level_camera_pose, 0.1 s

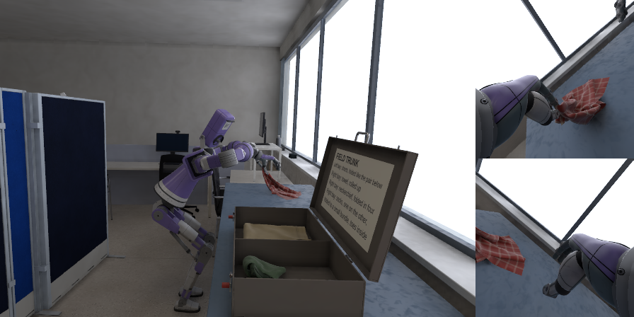R 237 330 2043, 36 93 9, 90 -37 24, 60, tips 15 10 124, 21 84 126, 4 85 125, -12 85 122. L 205 362 2396, 31 95 -7, -92 32 24, 0, tips 14 -44 122, 21 -56 125, 4 -52 124, -13 -51 122. Base. Camera 543, 0 12 99, 100 -3 0
R559583761536593509590463524060t500500500i500500500m500500500r500500500 L551590849531595493408532524000t500500500i500500500m500500500r500500500 B500500500

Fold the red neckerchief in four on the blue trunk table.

Rm499500500 L544587850534594493409535520000t502491496i499510496m500501500
